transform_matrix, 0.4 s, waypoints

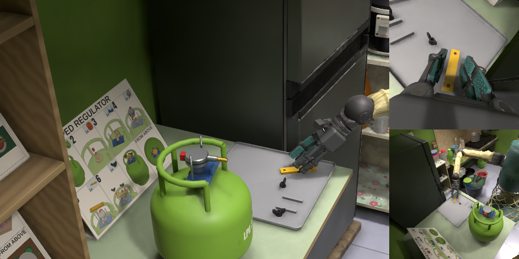R 635 -404 41, 63 39 -67, 52 -85 0, 40. Camera 131 1133 1167, 41 -74 -53, -89 -45 -7
matrix: 0.571 0.522 0.633 0.635 0.348 -0.853 0.390 -0.404 0.744 -0.003 -0.669 0.041; gripper: 0.040

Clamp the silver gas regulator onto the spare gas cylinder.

matrix: 0.572 0.522 0.633 0.635 0.347 -0.853 0.390 -0.404 0.743 -0.003 -0.669 0.032
